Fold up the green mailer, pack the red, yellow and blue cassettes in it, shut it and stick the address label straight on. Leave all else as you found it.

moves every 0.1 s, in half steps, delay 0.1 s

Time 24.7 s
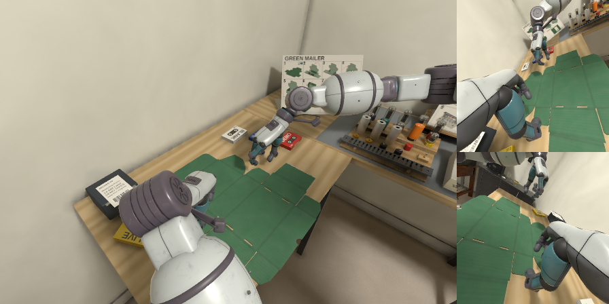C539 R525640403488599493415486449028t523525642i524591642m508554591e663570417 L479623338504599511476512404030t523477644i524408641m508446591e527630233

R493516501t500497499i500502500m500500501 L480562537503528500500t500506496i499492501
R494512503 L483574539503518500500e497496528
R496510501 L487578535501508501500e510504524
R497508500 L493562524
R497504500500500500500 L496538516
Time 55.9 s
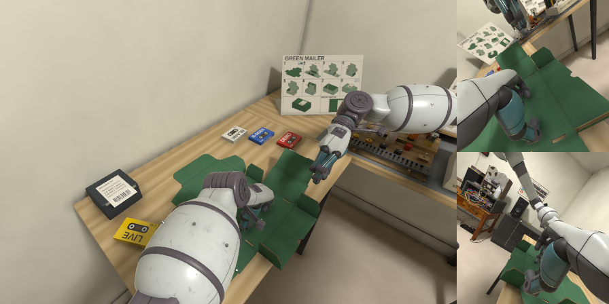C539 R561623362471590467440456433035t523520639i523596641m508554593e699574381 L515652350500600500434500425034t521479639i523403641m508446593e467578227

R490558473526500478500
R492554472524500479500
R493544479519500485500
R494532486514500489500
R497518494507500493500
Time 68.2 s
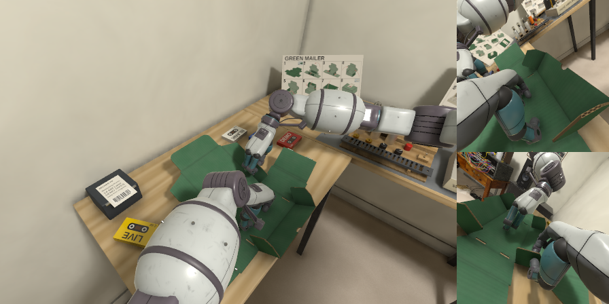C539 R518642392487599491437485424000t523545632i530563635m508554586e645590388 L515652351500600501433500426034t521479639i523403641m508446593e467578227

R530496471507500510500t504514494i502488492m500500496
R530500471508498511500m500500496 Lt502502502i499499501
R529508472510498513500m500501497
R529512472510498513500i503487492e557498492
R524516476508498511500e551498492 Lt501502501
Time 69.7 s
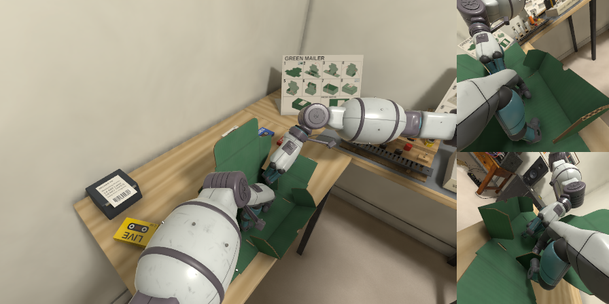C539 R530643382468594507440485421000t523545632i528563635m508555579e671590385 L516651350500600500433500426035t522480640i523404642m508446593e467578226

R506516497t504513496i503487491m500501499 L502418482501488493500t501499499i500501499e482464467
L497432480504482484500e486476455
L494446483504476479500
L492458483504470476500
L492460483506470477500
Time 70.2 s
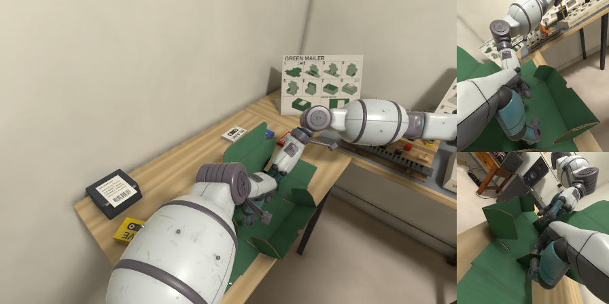C539 R531644381467594507440485421000t523546632i528564635m508556578e672590384 L516633345509600504444508418035t523480640i523404642m508446593e463572216

L493462484507470476500
L493462484507470476500
L490468482507470476500
L487474479506470477500
L483482474506470477500e505500434
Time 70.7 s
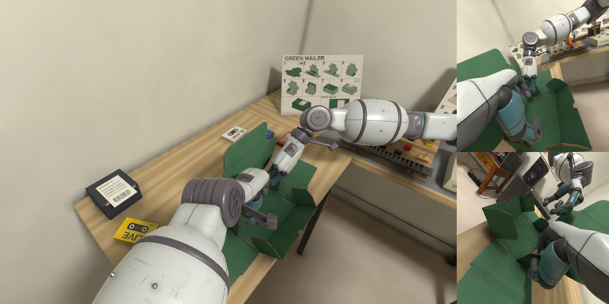C539 R531644381467594507440485421000t523546632i528564635m508556578e672590384 L515623341527595514471522407034t523480640i523404642m508446593e463572201

L480488472506470477500e508500431
L476496467507470476500e512504427
L475502463507470476500
L472508463506470477500
L472508463507472479500
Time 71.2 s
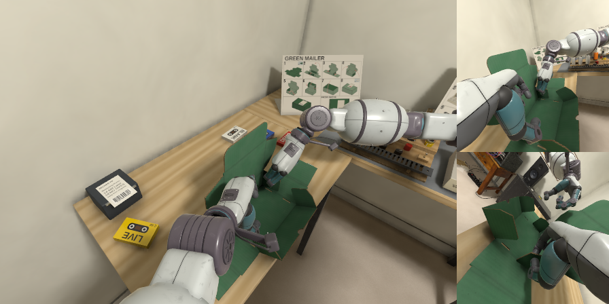C539 R531644381467594507440485421000t523546632i528564635m508556578e672590384 L510620334540587529503530405034t523480640i523404642m508446593e465573183

L472510463507472479500
L473510462506470477500
Rt505511496i503486490 L476512464506470477500
L476516467506470477500
L479520473506470477500e548544447
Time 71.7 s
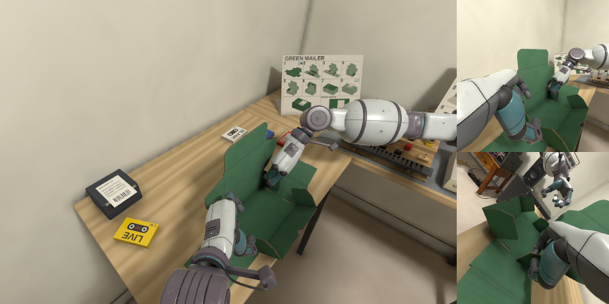C539 R531644381467594507440485421000t523546632i528564635m508556578e672590384 L503621325546576545534532412034t523480640i523404642m508446593e473577165

L485526479507470479500e554554455
L492534486507470479500e564570462
L497542491506468477500e575586471
L500544497506468477500e586596479
L500546500507468479500e601604485
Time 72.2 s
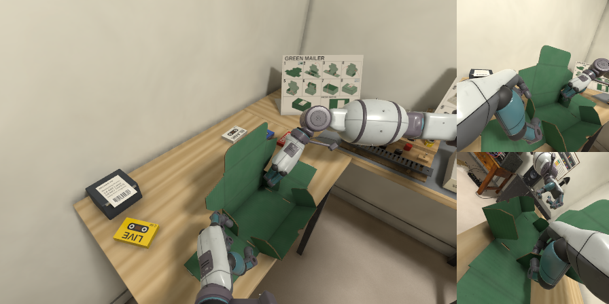C539 R531644381467594507440485421000t523546632i528564635m508556578e672590384 L500627320546564562562527426034t523480640i523404642m508446593e487592153

L501548501507468479500
L503550500507468479500
L503544500504474482500
L501534501503480486500
L500518503501488493500
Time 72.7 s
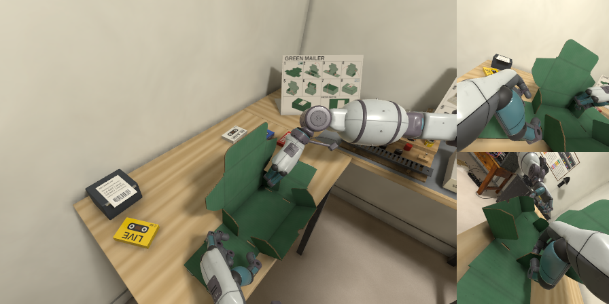C539 R531644381467594507440485421000t523546632i528564635m508556578e672590384 L500638320539552576583516447034t523480640i523404642m508446593e514616151

hold
L499502501500498500500
hold
hold
Lt501506504i500491501m500498506
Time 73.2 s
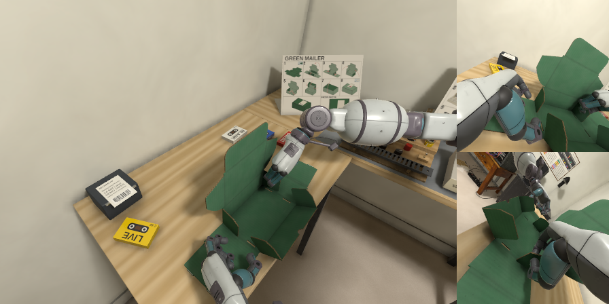C539 R531644381467594507440485421000t523546632i528564635m508556578e672590384 L500641320536550579586514451034t523480640i523404642m508446593e521621151

Lt501526509i501473500m498486526
Rt505511496i503486489 Lt500548503i504453496m497445546
Lt498554489i506456492m497412536
Lt497539484i506466490m499416514
Lt498520485i504480491m501448495
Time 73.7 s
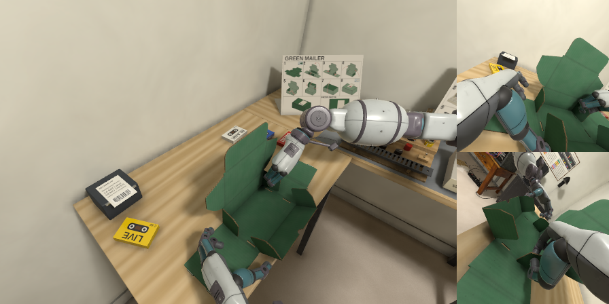C539 R531645381468594507440485421000t523546632i528564635m508556578e672590384 L500641320536550579586514451119t523531642i527355638m505380642e521621151

Lm501479494
Lm500488495
Lt501501499m500492496
L503506509500502500500
L512522538499514499500
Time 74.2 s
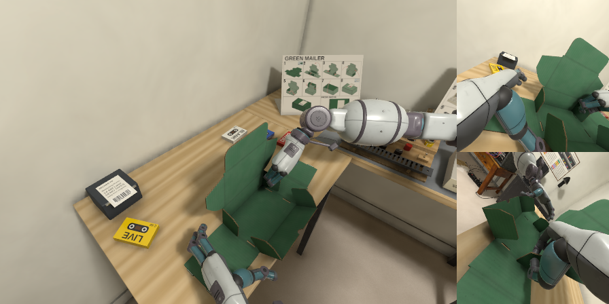C539 R531645381468594507440485421000t523546632i528564635m508556578e672590384 L500641320536550579586514451119t521544630i530340631m506340632e521621151

L521538567497524497500
L522540571497524497500
L526534558497518497500
L528520543499514499500
L522506534499512499500
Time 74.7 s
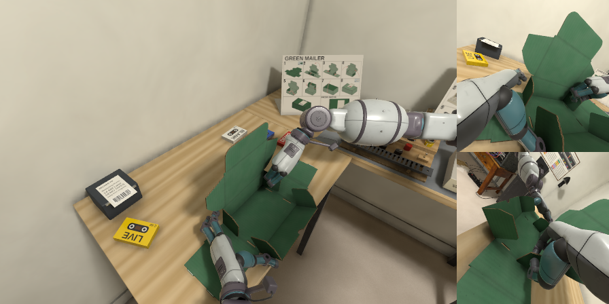C539 R531645381468594507440485421000t524545632i528564635m508556578e673590384 L507649335550550571577511438119t521545630i530340631m506340631e506618164

L504494524497508497500
L490488518494502494500
L484484515492498491500
L486484514492496491500
L490490510494496494500
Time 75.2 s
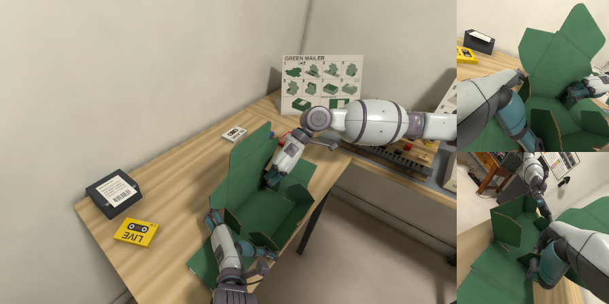C539 R532645382468594507440485422000t524545633i528563634m508556578e673590384 L507646339556550566575505434119t520545629i530340631m506340631e497613171

Lt502499501
hold
L500500503500496500500
hold
L501502504t503498501
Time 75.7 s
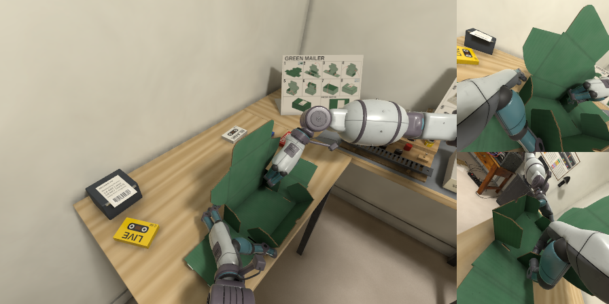C539 R532645382468594507440485422000t525545633i528563634m508556578e673590384 L506645339556550566575503434119t520545629i530340631m506340631e495612172

Lt502496502i500502502m500502502
Lt501493506i500506506m500506506
Lt501491510i500509509m500509509
Lt501487512i500511510m500511510
Lt502488510i500511509m500511509
Lt503489508i500511509m500511509
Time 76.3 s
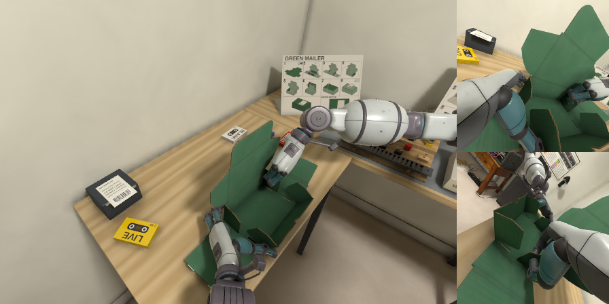C539 R532645382468594507440485422000t525545633i528563634m508556578e672590384 L506645339556550566575503434119t518542634i530349639m506348640e495612171

Lt504486509i500511508m500511508
Lt504485510i500501500m500511507
L503502506t503494505i500503500
Lt502498501i501509504m500500499
Li501510505
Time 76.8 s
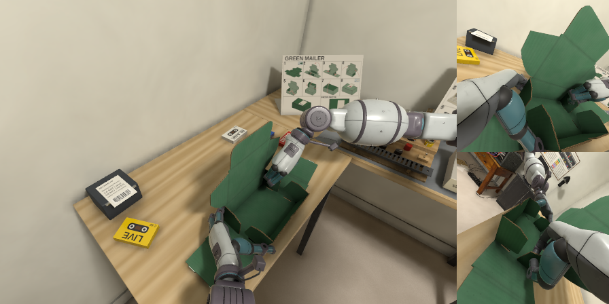C539 R532645382468594507440486422000t525544633i528563634m508556578e672590384 L506646339556550566576502435119t519535640i529357645m506362651e496612171

Lt501499499m500500498
hold
hold
hold
Lt499502499i501509504
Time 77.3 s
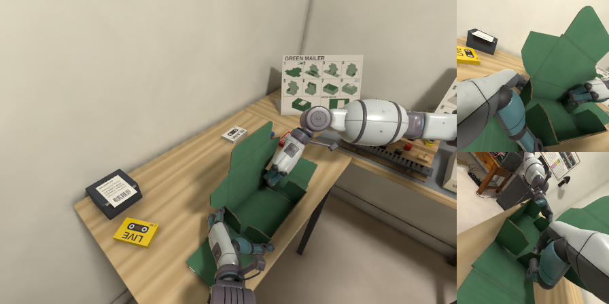C539 R532645382468594507440486422000t525544633i528563634m508556578e673590384 L505645339555550567576502435119t520530642i530360647m506362649e497613171

hold
Lt498501499i501510504m500501500
hold
Lt499497501
hold
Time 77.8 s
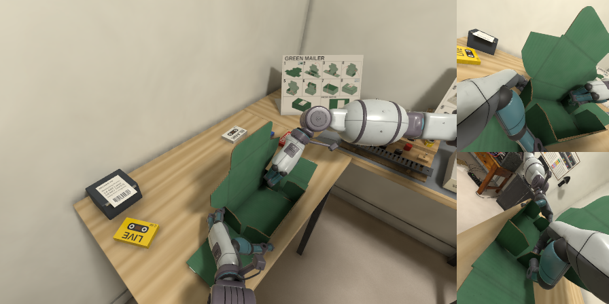C539 R532645382468594507440486422000t525544633i528563634m508556578e673590384 L505645339555550567577502436119t520531641i530362649m506363649e497614171

Lt499498501i501510503m500501500
Lt499495503i501514506m500505503
Lt498492504
Lt498491504i501514506m500505503
hold
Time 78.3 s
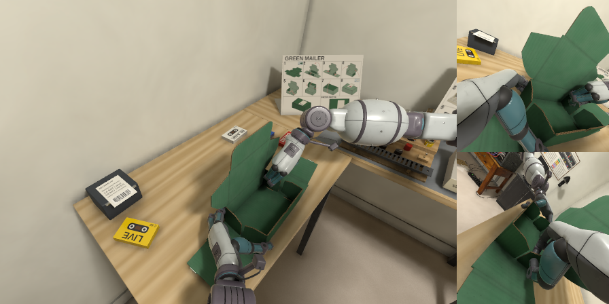C539 R532645382468594507440486422000t525544633i528563634m508556578e673590384 L505645339555550567577502436119t520527644i529364650m506367651e497614171

Lt498493502i501516505m500503500
Li501517505
Lt498492503i501518505m500503500
Rt503509497i502490493 Lm500503501
Rt501503499i501497498 L507502504t498491503m500504501
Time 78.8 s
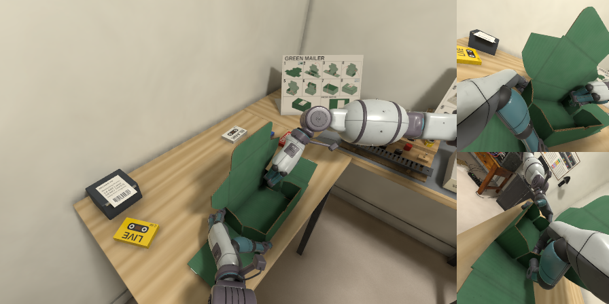C539 R532645382468594507440486422000t525544633i528563634m508556578e673590384 L505645339554550568577502436119t519525645i529365651m506369652e498614171

R499506499t500499500i500501500 L507504504500504500500
R499498499 L504504504
R500486497t499500500i499502501 L504504504501502501500
R501468496t500500499i499502501 L504504501501502501500
R503450497t500498499i499504500
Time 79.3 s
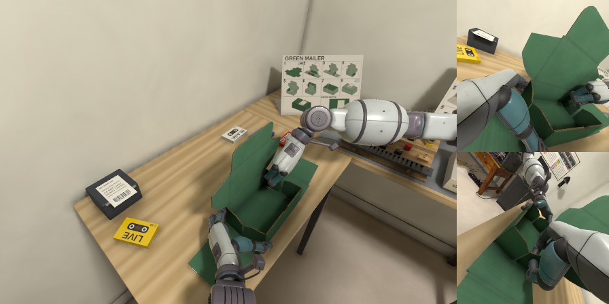C539 R532644381468594507440485421000t525541634i528564634m508556578e673589384 L505646340555549568577502436119t518525645i530366651m506369652e498614172

R494428506497498497500t500494499i499509500m500499505 L501504499500502500500t497492502m500505501
R481418515494496494500t499490499i498514500m500500507 L500504500500502500500
R456430524t499490500i498515501m500500507
R435456528t499492501i498511501m500500508
R426476531t500498501m500501505
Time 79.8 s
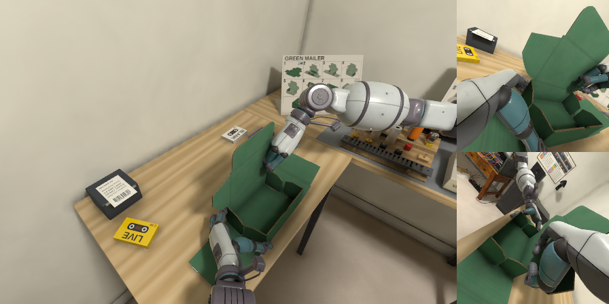C539 R528627384470595504441485421015t524532633i526578635m508555585e668585388 L506646340556549567576502435119t518525645i531366651m506369652e497614172

R432486533m500500504e425500509
R452496525i500501500m500500505
R472498517t498501499m500499505
R494502506m500499505 Lt502484505i499515505m500507503
R513498496t500501500m500499501 Lt505497504i500491499m500496501
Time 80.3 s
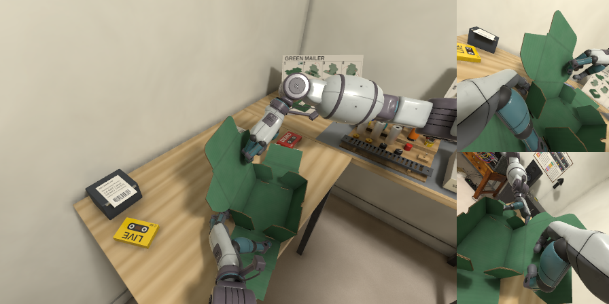C539 R514624390470595504441485421019t524530634i525584635m508555593e652586390 L506647340555549568577502436119t516519647i530379655m506373653e498615172

R544494482t500502500m500500499 Lt505498504i500488498
R541492485 Li500486496
Li500492497
hold
R497504500
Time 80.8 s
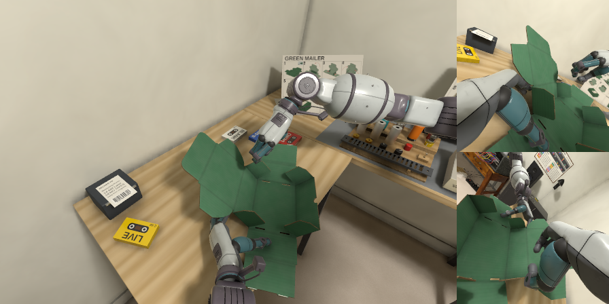C539 R521622388470595504441485421017t524532633i526584635m508555593e659585390 L506646340556549567576503435119t522515652i530368653m506370654e497614172

Li500499500
Li500501501
Li500502501
R516496493
R533492485499500499500 L501500499i500502501
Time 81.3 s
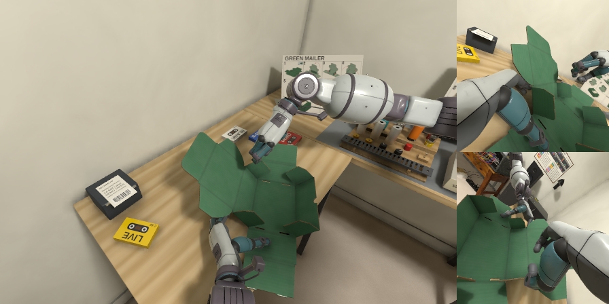C539 R520622388470595504441485421017t524532633i526584635m508555593e658585390 L506646340556549567576503435119t522514652i530368653m506370654e497614172

R562490481489498497500
R586492485475496494500 L503498500
R583496494466496491500
R562500498465496490500
R533504499475498491500 Li501498499
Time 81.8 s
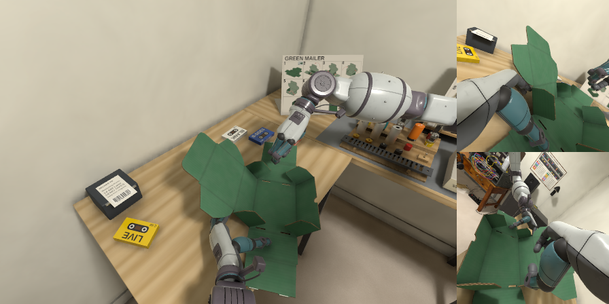C539 R536620384473596490442476422017t524532633i526584635m508555593e672582388 L506646340556549567576503435119t522514652i530372654m506370654e497614172

Li501497499
R500500500
hold
Li500498499
hold
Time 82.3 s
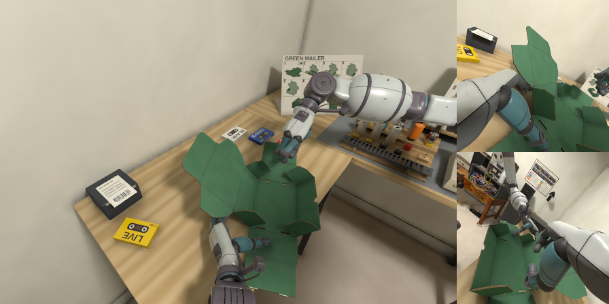C539 R541620383477595479441469425017t524532633i526584635m508555593e673583388 L506646340556549567576502435119t522514652i530370653m506370654e497614172

hold
R500500497
hold
Li500495498
Li499494498
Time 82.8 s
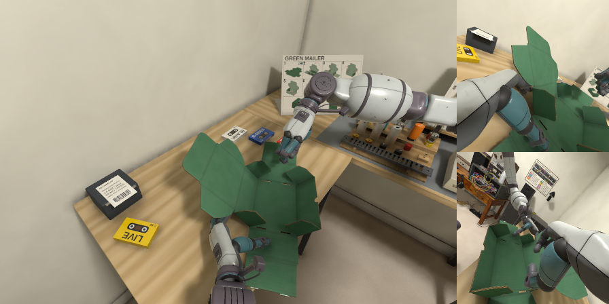C539 R541620383477595479441469425017t524532633i526584635m508555593e673583388 L506646340556549567576502435119t522514652i530373655m506370654e497614172

Li499493497
Rt500500501i500501501 Li500494498
Rt500495507i499508510m500501508 Li501499500
Rt500483518i500524519m499507532
Rt500465519i501538517m497538555
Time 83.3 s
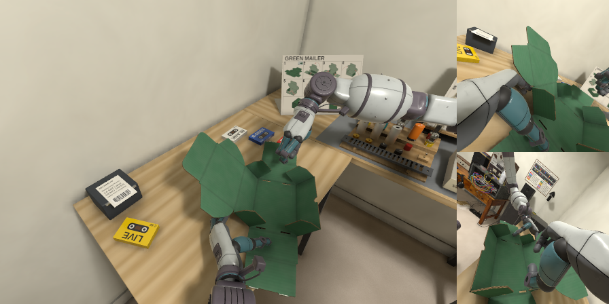C539 R541620383477595479441469425019t524531635i525586638m508555595e673583388 L506646340556549567576502435119t522514652i530369653m506370654e497614172

Rt500464512i504534507m498564550
Rt499472502i502515501m500560529
Rt497486498i504507498m499535507
Ri502504499m500520500
hold
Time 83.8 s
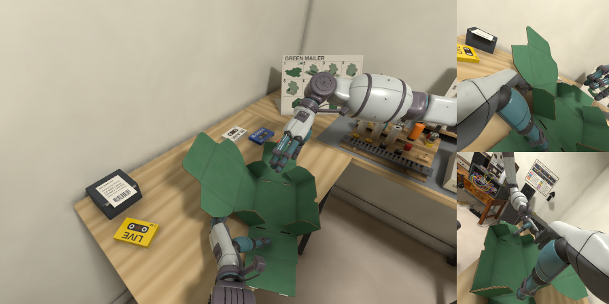C539 R541620383477595479441469425114t523489653i528626654m507619655e673583388 L506646340556549567576502435119t522514652i530369653m506370654e497614172

hold
hold
Rm499499500 Li500501500
Ri497500500m499476498
Ri494500500m500446482
Ri493499500m502433454 Li500499500
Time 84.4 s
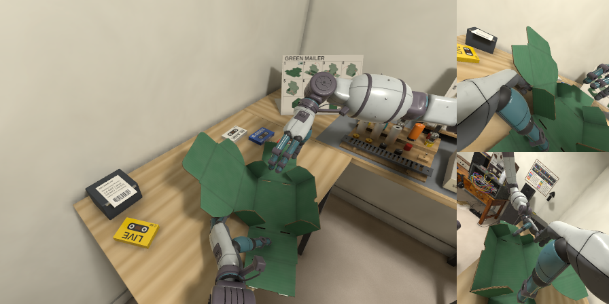C539 R541620383477595479441469425119t521486652i529630653m506624654e673583388 L506646340556549567576502435119t522514652i530370653m506370654e497614172

Rm503450448
Rm502478462
Rm501494484
Ri499502499m500498492
Rm500500494
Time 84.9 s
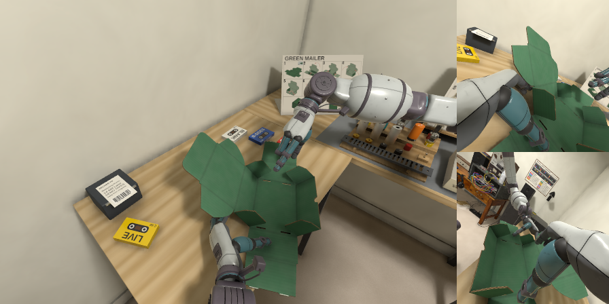C539 R541620383477595479441469425084t521486652i522628654m508555599e673583388 L506646340556549567576502435119t522514652i530369653m506370654e497614172

hold
R497504494500504497500m500500498 L490500487
R493512484503514494500i500503499 L473498470
R490518476504520490500 L459496456
R489518472504522490500 L454496450
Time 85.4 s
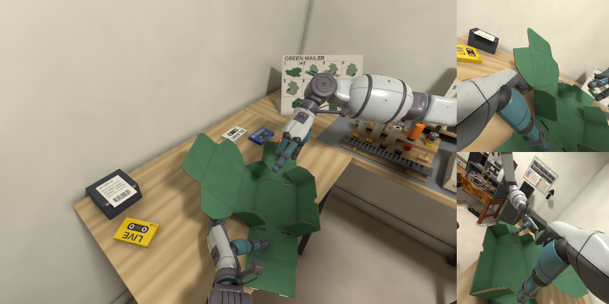C539 R540622382478596481438471427084t521486652i521627654m508554593e674583388 L504646337556549567576502435119t522514652i530369653m506370654e496611169

R489518472504524490500e513488502 L455496449
R490520473506524492500 L457494450497502503500
R489520474507522490500 L457484453493506510500
R489520474506522489500 L455470454486508517500
R487518473504524490500 L454458456480512522500
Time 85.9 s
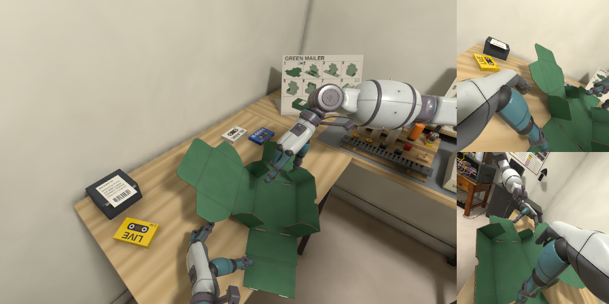C539 R538627375485598490422482441084t521486652i522628653m508554593e676581388 L492644324555552566575504434119t522514652i530369653m506370654e486595159

R489520472504524490500 L458454457477514525500
R490520473504522490500 L461454460477514525500
R489520474504522490500 L466454463477516525500
R487526476506522492500 L471458470480520525500
R490532476506520492500 L476464479484524527500
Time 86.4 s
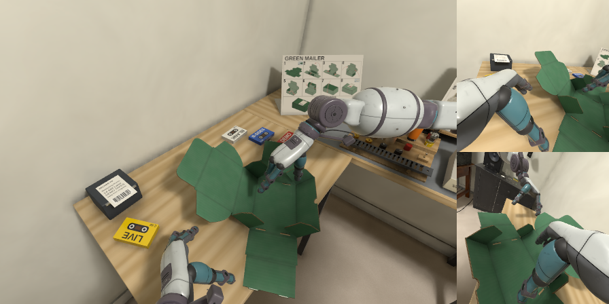C539 R535632368493600496409492458084t521486652i522628653m508554593e674582388 L480634312548574548566506425119t522514652i530369653m506369654e474570155

R493540482504516493500 L487472487488528525500
R496542490501508496500 L497476497493530521500
R500544497501502499500 L504482504496532518500
R500538500 L507486507496532518500
R499530501 L508488509497534517500
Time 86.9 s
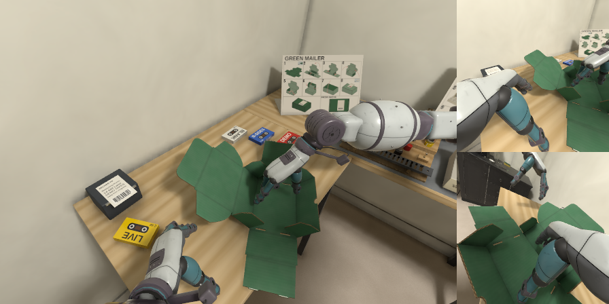C539 R533642365499600499405498469084t521486652i522628653m508554593e671587386 L477627308540586530544511411119t522514652i530369653m506369654e469559157

R499524501 L508488509498534518500e486488525
R500518500 L507488507498534518500
R500516500 L508490506498532518500
R500512500 L510490507497532517500
L510490507497532517500
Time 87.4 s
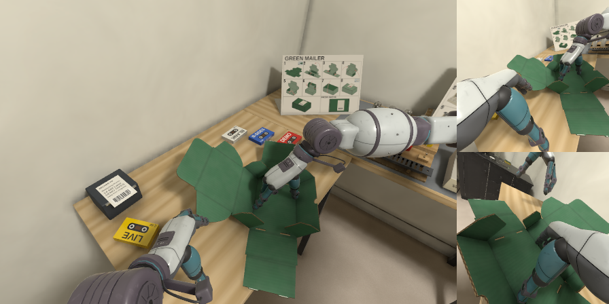C539 R533649365498600500405498468084t521486652i522628653m508554593e671590384 L479624310532593517514513402119t522514652i530369653m506369654e466557163

Rt501500500 L508488509497534517500
L510490507497534517500
L510488507498532518500
L510488507498532518500
L511488506497534517500
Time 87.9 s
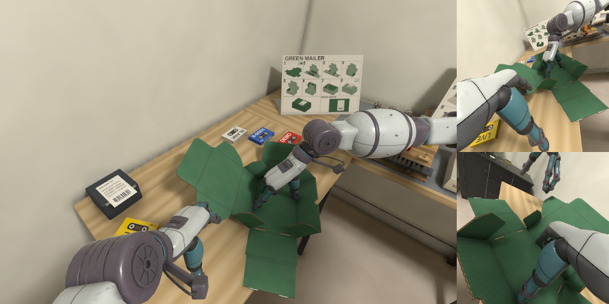C539 R533649365499600500405499468085t521486652i522628653m508554593e671590384 L481622311521598507482511402119t522514652i530369653m506369654e463557171

L510490504497534517500e487490532
L511490506497532517500
Rt501500500 L511488506497532517500
L510488507498530516500
L508492506498524513500
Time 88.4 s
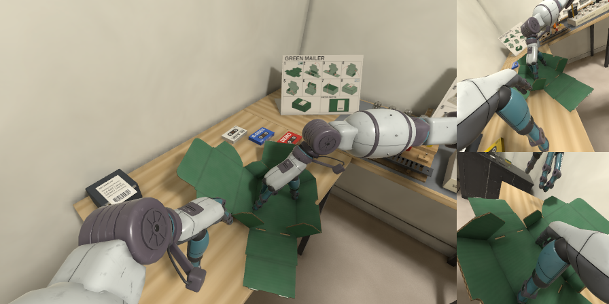C539 R533649365499600500405499468085t521486652i522628653m508554593e671590384 L484619312506600501453504412119t522514652i530369653m506369654e460555179

L506496503499514507500
Rt502500500 L503498500500506503500
L500498500
hold
hold
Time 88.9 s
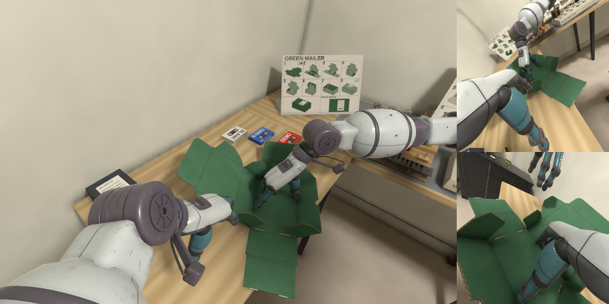C539 R533649365499600500405499468085t522486652i522628653m508554593e671590384 L485618313500600500442500419119t522514652i530369653m506369654e460555182

hold
Rt501500499 Li498500500m500512500
Li495501500m500541491
Li493501500m501567465
Rt501501500 Li494501500m502560448
Rt504503501 Lm502534454
Rt502505502
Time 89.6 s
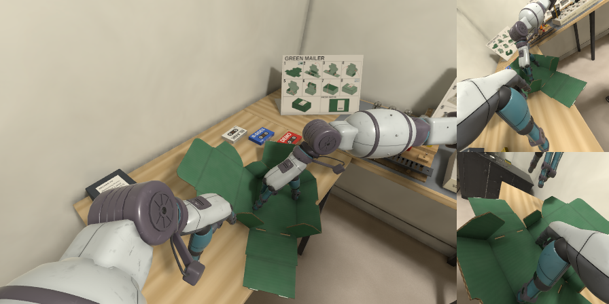C539 R533649365499600500405499468084t523487651i522628653m508554593e671590384 L485617313500600500442500418091t522514652i523371653m507435623e460555182

Rt500504501 Lm501503491
Lm500501493
Rt497497500
Rt498495500
hold
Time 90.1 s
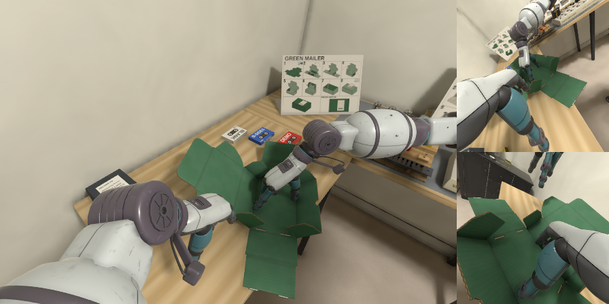C539 R533649365498600500405498468080t523490652i522628653m508554593e671590384 L485617313500600500442500418085t522514652i522371653m508446594e460555182

hold
hold
R500502500 L501502504500502500500t499497501i499503501
R500504500 L504502507500504500500t499493502i499506502
R494504497500506500500 L506502511500506500500t499490501i499509501
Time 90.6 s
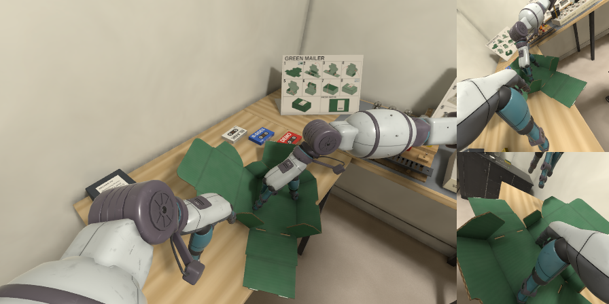C539 R533649365498600500405498468085t522486652i522628653m508554593e671590384 L485618313500600500441500419083t522513652i522372653m508446593e459555182

R487504496500514500500e494504497 L504502513500506500500t500489501i500511501
R484502493500518500500e493510496 L506502514500508500500t500489500i500510500
R482502493500520500500e490516493 L506500514500508500500t500490500i500510500
R482502490499522501500 L508504514500508500500t500490500i500510500
R480502491500522500500i500502499 L507500516500508500500t500490499i500511496
